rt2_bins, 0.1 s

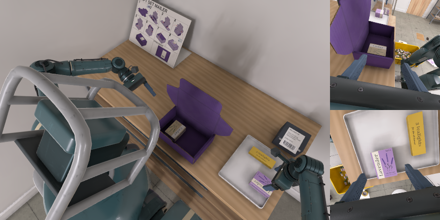R 492 -375 955, -1 14 -99, 100 -1 -1, 88. L 404 243 1017, -1 -87 -49, -100 1 -1, 80. Base. Camera 46 -220 1811, 39 38 -84, 68 -74 -2

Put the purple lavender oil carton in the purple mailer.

0 127 131 117 127 128 130 51 128 128 128 128 128 128 69 128 128 128
